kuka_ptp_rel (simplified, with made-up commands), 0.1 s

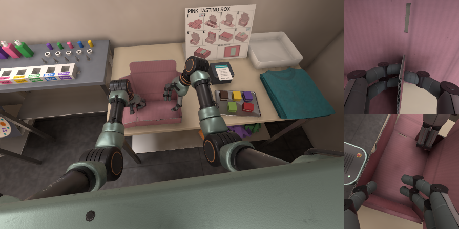R joints 26 -10 75 19 -98 -16, 557 -48 110, 1 48 -88, 92 34 20, 41, tips 0 -53 145, 12 8 144, -12 3 147. L joints 26 -10 61 -4 -75 -87, 603 120 14, 22 -12 -97, 4 99 -11, 0, tips 0 10 129, 12 -5 131, -12 -5 131. Torso joints 803. Base. Camera 120 -9 747, 48 -6 -87, -13 -99 0

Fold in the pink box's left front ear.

R: PTP_REL {A1 -0.33, A2 -0.04, A3 -0.49, A4 0.68, A5 1.10, A6 5.83}
R: GRIP(48.4)
R: SET_thumb({thumb_x 0.0, thumb_y -2.2, thumb_z -0.3})
R: SET_index({index_x 0.0, index_y -2.0, index_z 0.0})
